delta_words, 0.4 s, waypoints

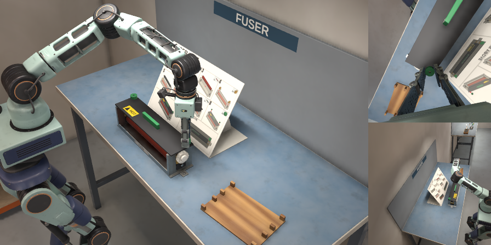R -11 885 1064, -1 100 1, 12 0 99, 26. Base. Camera 1013, -1 61 79, 100 2 0

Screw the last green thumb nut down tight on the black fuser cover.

R right 2 near 3 cw 8 tipright 1 close 8 B500500500
